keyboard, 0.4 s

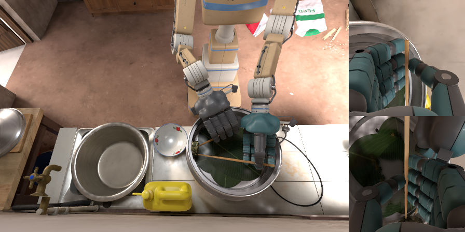R 155 719 268, 43 68 -60, 6 -68 -73, 1, tips 0 -16 180, 43 11 183, 14 11 183, -14 11 183, -43 11 183. L 261 701 141, -3 49 -87, -32 -83 -46, 2, tips 0 15 180, 43 -13 183, 14 -13 183, -14 -13 183, -43 -13 183. Camera 1137, -6 90 43, 100 7 0

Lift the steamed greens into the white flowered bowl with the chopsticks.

R> a1 r3 s3 k6 e3 l3 x1 L> a1 r3 w6 i2 q1 l1 x2
